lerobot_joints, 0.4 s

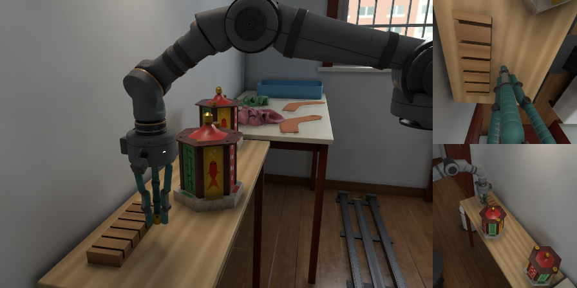R joints 0 1 68 57 -18 64 19, 710 -11 826, 1 -1 -100, -61 -79 0, 23. Torso joints 774. Base. Camera 396 595 1214, 26 -91 -31, -96 -27 -1
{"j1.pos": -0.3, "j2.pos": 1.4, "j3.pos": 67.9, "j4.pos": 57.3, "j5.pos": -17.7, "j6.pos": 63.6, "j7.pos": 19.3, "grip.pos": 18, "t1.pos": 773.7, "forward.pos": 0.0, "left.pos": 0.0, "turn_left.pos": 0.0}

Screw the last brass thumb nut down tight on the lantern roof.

{"j1.pos": 4.7, "j2.pos": -0.3, "j3.pos": 57.5, "j4.pos": 62.3, "j5.pos": -19.8, "j6.pos": 70.4, "j7.pos": -2.7, "grip.pos": 13, "t1.pos": 773.7, "forward.pos": 0.0, "left.pos": -0.2, "turn_left.pos": 0.0}
